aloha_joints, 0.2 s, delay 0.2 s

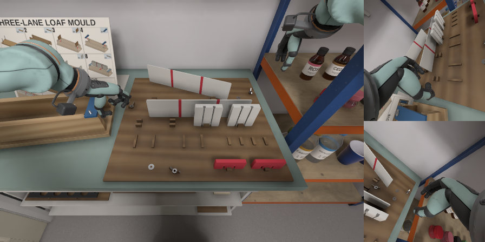R joints 95 77 -63 102 103 -98 88, 575 -273 232, 0 0 -100, 98 -18 0, 36, tips 12 15 104, 18 64 105, 3 64 105. L joints 98 84 -84 121 105 -51 28, 484 182 133, 1 0 -100, -69 72 0, 16, tips 14 -19 90, 14 -60 92, 5 -37 62. Torso joints 210. Base. Head 0 40. Camera 164 0 468, 65 0 -76, 0 -100 0
[1.702, 1.462, -1.463, 2.104, 1.838, -0.891, 0.486, 0.20, 0.014, -0.019, 0.090, 0.014, -0.060, 0.092, 0.005, -0.037, 0.062, 1.661, 1.340, -1.101, 1.779, 1.804, -1.702, 1.538, 0.45, 0.012, 0.015, 0.104, 0.018, 0.064, 0.105, 0.003, 0.064, 0.105, 0.210, 0.000, 0.000, 0.000, 0.000, 0.699]

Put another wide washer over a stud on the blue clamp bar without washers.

[1.703, 1.370, -1.465, 2.376, 1.607, -0.882, 0.750, 0.20, 0.014, -0.019, 0.090, 0.014, -0.059, 0.092, 0.005, -0.037, 0.062, 1.662, 1.339, -1.101, 1.778, 1.805, -1.704, 1.538, 0.45, 0.012, 0.015, 0.104, 0.018, 0.064, 0.105, 0.003, 0.064, 0.105, 0.209, 0.000, 0.000, 0.000, -0.001, 0.699]
